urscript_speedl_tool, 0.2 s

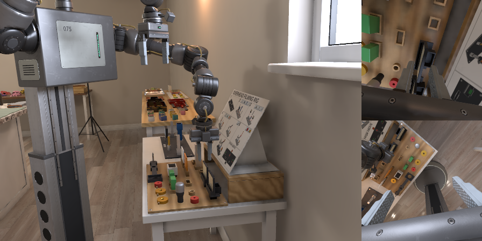R -87 4 1047, 0 100 0, -54 0 -84, 110. L 78 392 1156, -1 100 1, 99 1 12, 28. Base. Camera 512, -1 20 98, 100 4 0

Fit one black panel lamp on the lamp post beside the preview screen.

speedl(in_tool([0.000, 0.000, 0.000, 0.00, 0.00, 0.00]), a=5) # right
rq_move(0) # right
speedl(in_tool([-0.007, 0.003, -0.002, 0.00, 0.00, 0.00]), a=5) # left
rq_move(190) # left
set_base([0.000, 0.000, 0.00])
